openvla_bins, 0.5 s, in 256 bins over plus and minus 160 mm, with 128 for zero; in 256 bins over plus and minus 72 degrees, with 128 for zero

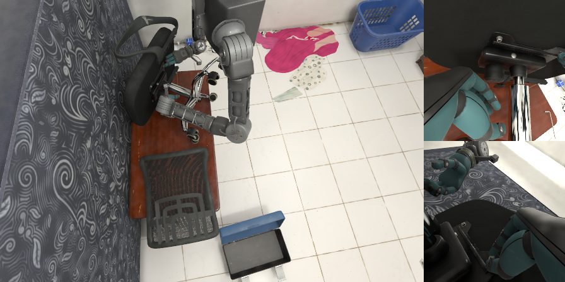R -259 -423 1375, -89 37 26, -14 31 -94, 0, tips 14 37 124, 16 57 125, 7 45 63, -10 43 56. L -200 -239 1331, 52 -33 78, 83 -3 -56, 22, tips 15 -29 124, 21 -66 126, 4 -66 125, -12 -66 122. Base. Camera 1839, 1 -34 -94

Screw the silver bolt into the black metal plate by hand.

128 128 130 78 108 129 0 130 128 128 128 128 128 128 128 128 128 128 128 128 128 128 128 128 128 59 128 128 128 128 128 128 128 128 128 128 128 128 128 128 128
